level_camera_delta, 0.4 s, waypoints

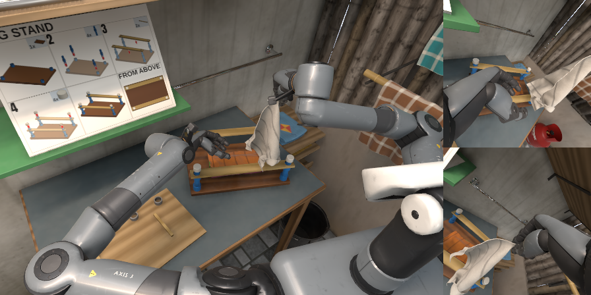R 202 489 683, 14 95 28, -24 -24 94, 0, tips 15 42 124, 24 52 125, 6 51 125, -13 48 120. L 52 648 627, 88 47 -3, 9 -23 -97, 41, tips 17 -18 124, 26 -75 125, 6 -75 125, -15 -75 121. Base. Camera 1730, 5 71 70, 100 -7 0

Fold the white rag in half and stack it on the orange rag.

R501500503500520503500t507532484i498479491m500490494r500500500 L502502503500499501501t500500499i500500499m500499500r500501501 B500500500
